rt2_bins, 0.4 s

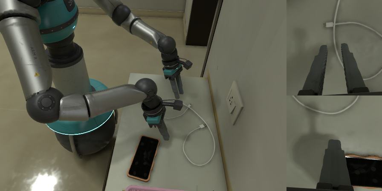R 441 -265 61, 34 -7 -94, -19 -98 0, 0. L 494 -35 54, 31 -19 -93, -52 -86 0, 25. Camera 399 -702 714, -7 69 -72, 100 9 0

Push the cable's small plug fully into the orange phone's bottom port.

0 127 128 120 128 128 128 255 131 127 123 128 128 128 176
